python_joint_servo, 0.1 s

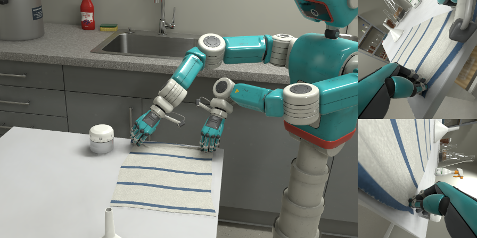R joints 96 37 -118 66 -120 27 -166, 514 -208 930, 32 -39 -86, 83 56 5, 0, tips 9 29 83, 14 31 82, 2 31 84, -8 28 81, -18 30 72. L joints 84 -10 -95 71 43 -95 115, 383 -87 931, 8 -7 -99, -86 -51 -3, 0, tips 10 -24 83, 14 -33 83, 2 -33 83, -9 -28 80, -18 -30 72. Torso joints 380. Camera 996 592 1452, -55 -71 -43, -80 60 4
right.servo_j([1.681, 0.641, -2.055, 1.154, -2.098, 0.474, -2.889])
right.gripper.move(0.000)
right.move_thumb(0.009, 0.029, 0.083)
right.move_index(0.014, 0.031, 0.082)
right.move_middle(0.002, 0.031, 0.084)
right.move_ring(-0.008, 0.028, 0.081)
right.move_little(-0.018, 0.030, 0.072)
left.servo_j([1.459, -0.178, -1.652, 1.243, 0.748, -1.655, 2.010])
left.gripper.move(0.000)
left.move_thumb(0.010, -0.024, 0.083)
left.move_index(0.014, -0.033, 0.083)
left.move_middle(0.002, -0.033, 0.083)
left.move_ring(-0.009, -0.028, 0.080)
left.move_little(-0.018, -0.030, 0.072)
torso.move(0.380)

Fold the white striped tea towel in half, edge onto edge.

right.servo_j([1.677, 0.639, -2.058, 1.147, -2.092, 0.471, -2.895])
right.move_thumb(0.012, 0.049, 0.075)
right.move_index(0.013, 0.023, 0.079)
right.move_middle(0.003, 0.026, 0.081)
right.move_ring(-0.008, 0.029, 0.080)
left.servo_j([1.456, -0.180, -1.654, 1.236, 0.747, -1.651, 2.009])
left.move_thumb(0.012, -0.043, 0.075)
left.move_index(0.013, -0.024, 0.079)
left.move_middle(0.003, -0.028, 0.080)
left.move_ring(-0.008, -0.029, 0.080)
